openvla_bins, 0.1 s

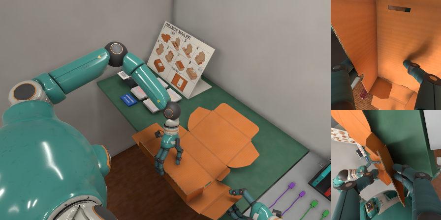R 228 306 764, -48 -14 87, -2 99 15, 32, tips 0 -25 146, 12 23 147, -12 25 147. L 18 227 918, -3 96 29, 71 -18 68, 84, tips 0 48 145, 12 -53 147, -12 -54 146. Base. Camera 840, 2 -71 -70

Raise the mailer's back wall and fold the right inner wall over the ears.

138 120 134 113 122 154 68 128 126 128 128 130 128 128 129 127 128 128 128 128 128 128 175 128 128 128 128 128 128 128 128 128 128 128 128
